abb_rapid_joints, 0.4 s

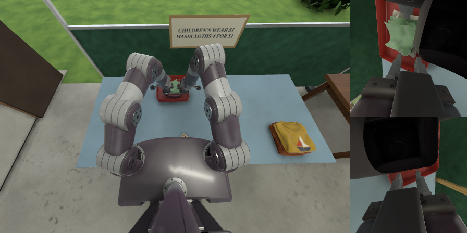R joints -13 56 2 102 -3 -10 -76, 563 -70 115, 47 12 -87, 88 0 48, 38. L joints -20 47 24 82 -88 7 16, 568 36 116, 46 -4 -89, -89 1 -46, 37. Torso joints 747. Base. Camera 2 -2 842, 42 -1 -91, -3 -100 0
T_ROB_R: MoveAbsJ [-13.2,55.9,2.3,102.4,-2.6,-9.8,-75.8], vmax, fine, tool0;
T_ROB_R: g_MoveTo 37.6;
T_ROB_L: MoveAbsJ [-19.7,46.6,24.1,82.5,-88.5,7.0,15.6], vmax, fine, tool0;
T_ROB_L: g_MoveTo 37.5;
Set_torso [747.3];
Set_base [0.0,0.0,0.0];

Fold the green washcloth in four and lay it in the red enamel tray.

T_ROB_R: MoveAbsJ [-13.2,55.3,1.6,101.1,-3.7,-0.5,-73.8], vmax, fine, tool0;
T_ROB_R: g_MoveTo 40.6;
T_ROB_L: MoveAbsJ [-16.4,62.1,-9.8,104.0,-52.3,4.5,-22.8], vmax, fine, tool0;
T_ROB_L: g_MoveTo 40.5;
Set_torso [761.1];
Set_base [0.0,0.2,0.0];
